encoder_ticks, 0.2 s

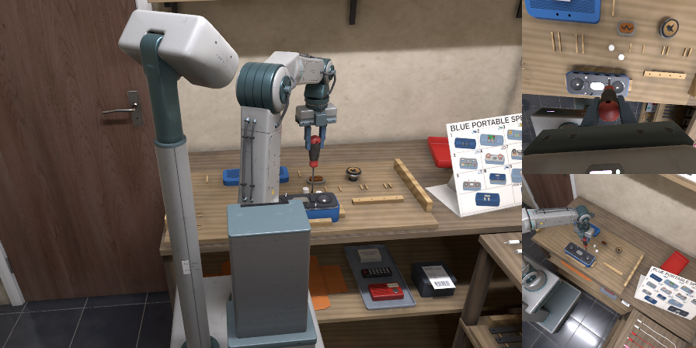R joints 10 4 -21 102 2 75 140, 417 -202 256, 0 1 -100, 14 -99 -1, 31. Torso joints 412. Base. Camera -734 58 820, 87 -7 -49, -10 -99 -2
2163,2098,1809,3205,2073,2898,3645,31,412,0,0,2048

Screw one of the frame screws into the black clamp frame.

2162,2097,1810,3196,2072,2909,3637,0,412,0,0,2048
